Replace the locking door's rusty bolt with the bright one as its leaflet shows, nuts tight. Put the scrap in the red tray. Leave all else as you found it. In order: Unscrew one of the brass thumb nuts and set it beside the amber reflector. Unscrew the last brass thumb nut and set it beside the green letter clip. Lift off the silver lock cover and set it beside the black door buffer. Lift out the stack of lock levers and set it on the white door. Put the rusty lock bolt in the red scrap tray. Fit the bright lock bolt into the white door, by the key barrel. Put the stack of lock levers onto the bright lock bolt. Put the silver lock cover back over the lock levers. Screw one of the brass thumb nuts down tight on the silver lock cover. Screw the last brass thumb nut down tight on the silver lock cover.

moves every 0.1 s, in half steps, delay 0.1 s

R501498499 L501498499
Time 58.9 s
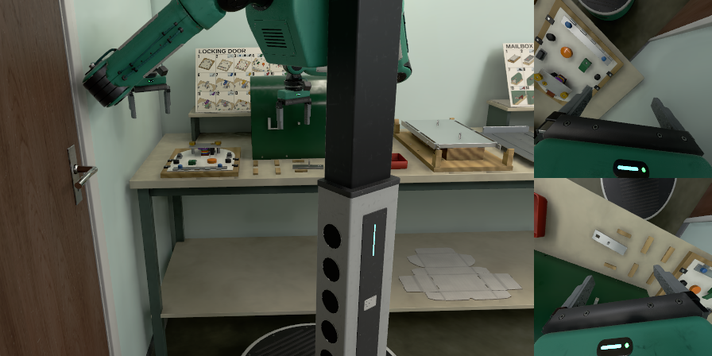C518 R524590672500600500418500443110e615540686 L402574653500600501418500443110e398534560

L500498497
L497498494 B500500499
L494498491500498500500 B499499497
L493498490 B498499495
L492498489500498500500 B498499493
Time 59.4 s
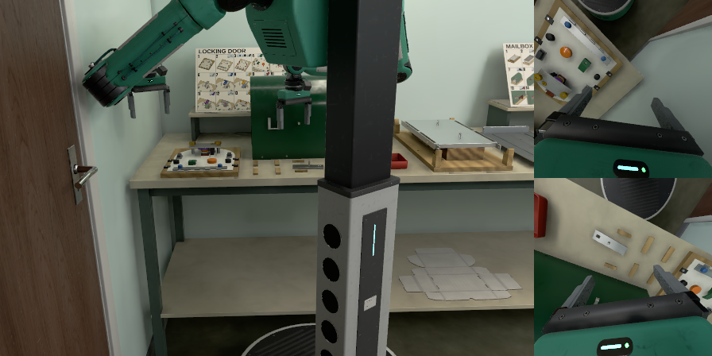C518 R524590672500600500418500443110e615540686 L401574653500600501418500443110e398534560

L489498486500496500500 B498499492
L484498482500496500500 B497498491
L481498479500496500500 B496498490
L480498478501496501500 B496498488
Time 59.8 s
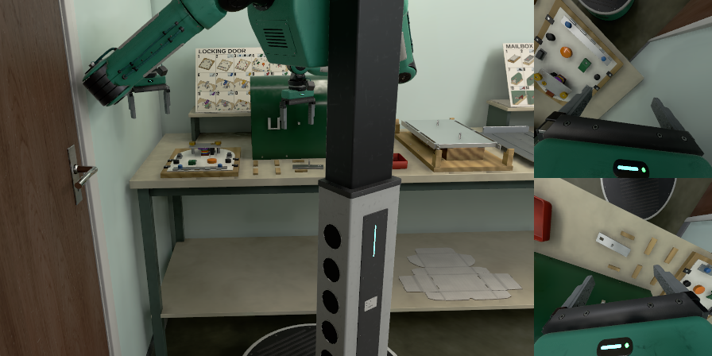C518 R527590672500600500416500445110e619540683 L401574653500600500418500443110e398534560

L477498475501494501500 B496498486
L474498473500494500500 B495497485
L470498470500492500500 B495497484
L470498470500492500500 B495497483
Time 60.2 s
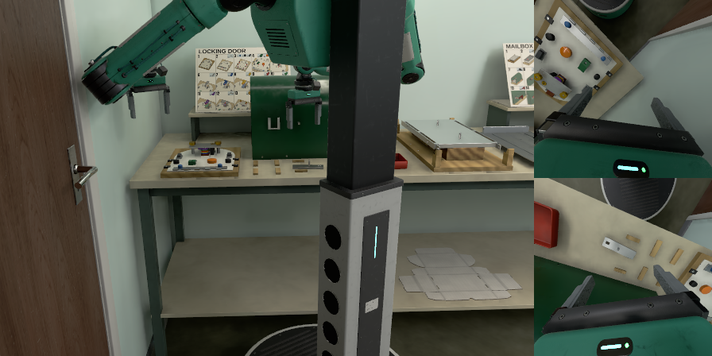C518 R533590671500600500414500448110e625540679 L401574652500600501418500443110e398532559

L468498467500492500500 B494497481
L466498466500492500500 B493497480
L465498463500492500500 B493496479
L462496461500492500500 B494496479
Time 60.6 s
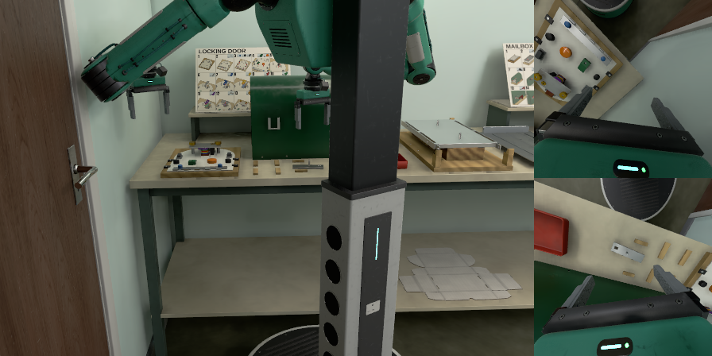C518 R542590670500600500411500454110e636540671 L401574652500600501418501443110e398530559

L461498459500492500500 B493496478
L460498460500490500500 B493496477
L459500458500490500500 B492496476
L459498457499490502500 B492496476
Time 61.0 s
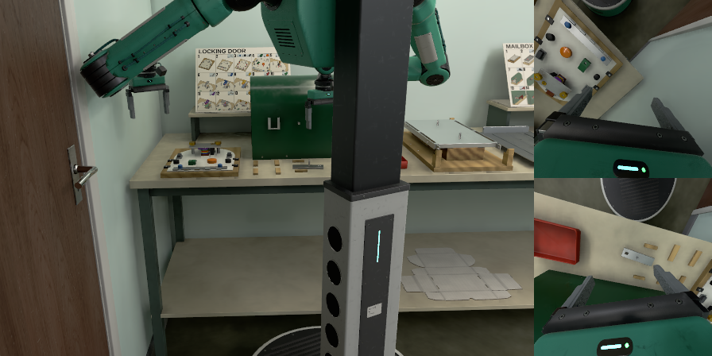C518 R551590669500600500409500459110e643540665 L401574652500600501418501443110e398528558

L457496456499490502500 B492496475
L457496456500490500500 B492496475
L455498458500490500500 B492496475
L455500454500490500500 B492495474
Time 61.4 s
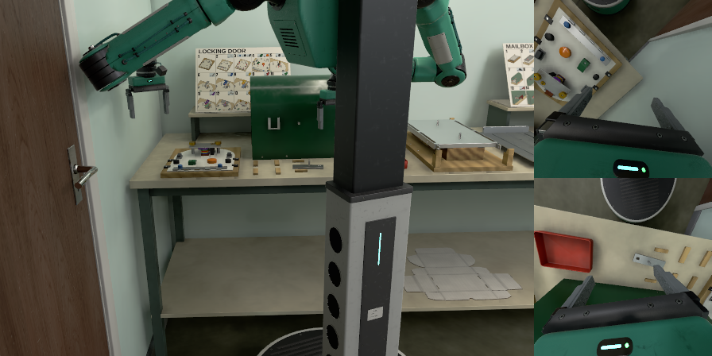C518 R561590666500600500406500465110e653540656 L401573652500600501418500443110e398524558

L455498453500490500500 B492495474
L456496455500490500500 B492495474
L456496454500490500500 B492496474
L456498453500490500500 B492496475
